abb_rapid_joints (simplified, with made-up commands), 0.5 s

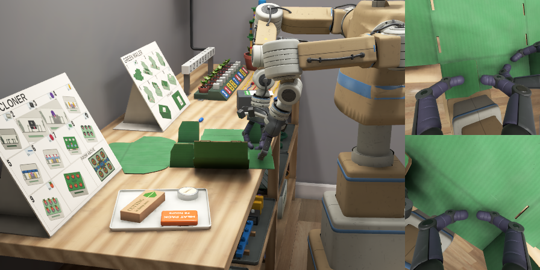R joints 96 2 -118 97 -58 -5 -122, 366 -62 802, 11 8 -99, 59 -81 0, 14, tips 0 -16 130, 0 15 131. L joints 89 13 -107 117 -61 -33 -85, 352 46 831, 32 -29 -90, -11 -96 27, 28, tips 0 22 130, 0 -22 132. Torso joints 475. Base. Camera 439 1738 1409, 5 -95 -29, -100 -5 0
T_ROB_R: MoveAbsJ [96.1,1.8,-117.6,96.7,-57.9,-5.4,-122.2], v10, fine, tool0;
T_ROB_R: g_MoveTo 13.5;
T_ROB_R: Set_thumb [0.0,-15.5,130.2];
T_ROB_R: Set_index [0.0,14.6,130.8];
T_ROB_L: MoveAbsJ [89.0,12.7,-107.2,117.0,-61.3,-32.6,-85.4], v10, fine, tool0;
T_ROB_L: g_MoveTo 27.6;
T_ROB_L: Set_thumb [0.0,22.0,129.8];
T_ROB_L: Set_index [0.0,-22.2,131.6];
Set_torso [474.9];
Set_base [0.0,0.0,0.0];

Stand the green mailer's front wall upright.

T_ROB_R: MoveAbsJ [98.7,4.9,-117.3,90.2,-54.6,-3.2,-130.8], v150, fine, tool0;
T_ROB_R: g_MoveTo 14.6;
T_ROB_R: Set_thumb [0.0,-16.1,130.8];
T_ROB_R: Set_index [0.0,15.7,130.6];
T_ROB_L: MoveAbsJ [93.1,18.0,-106.6,123.7,-65.1,-30.0,-82.4], v100, fine, tool0;
T_ROB_L: g_MoveTo 27.0;
T_ROB_L: Set_thumb [0.0,21.4,130.4];
T_ROB_L: Set_index [0.0,-21.9,130.9];
Set_base [0.0,-0.1,0.0];
